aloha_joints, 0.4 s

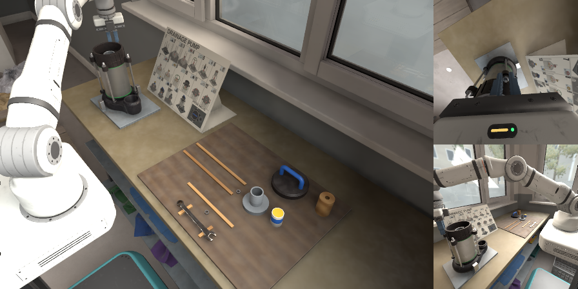R joints -49 59 45 0 76 -21, 543 550 238, 0 1 -100, 93 -36 0, 13. Torso joints 563. Base. Camera 45 -650 809, 49 55 -68, 74 -67 -1
[-0.848, 1.023, 0.778, 0.005, 1.333, -0.358, 0.12, 0.563, 0.000, 0.000, 0.000]

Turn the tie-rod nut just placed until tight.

[-0.848, 1.025, 0.775, 0.004, 1.334, -0.273, 0.06, 0.563, 0.000, 0.000, 0.000]
